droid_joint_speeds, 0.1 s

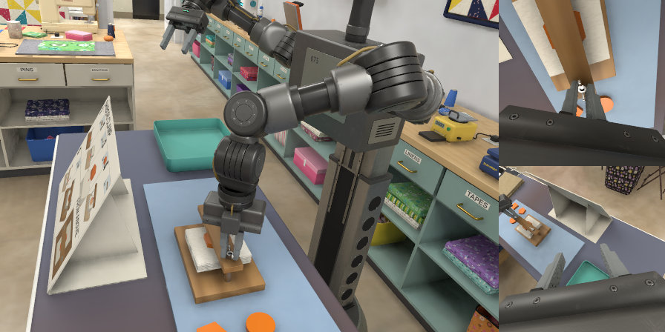R joints 126 59 -83 128 -72 9 -46, 501 -253 380, 58 40 -71, 57 -82 0, 61. L joints 113 27 -133 81 -62 24 -169, 607 317 109, 1 0 -100, -75 66 0, 14. Torso joints 773. Base. Camera 929 819 628, -50 -73 -47, -85 52 10

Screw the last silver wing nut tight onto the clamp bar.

[0.00, 0.00, 0.00, 0.00, 0.00, 0.00, 0.00, 0.45, -0.09, 0.05, 0.23, -0.05, -0.21, -0.10, 1.09, 0.59, 0.000, 0.000, 0.000, 0.00]
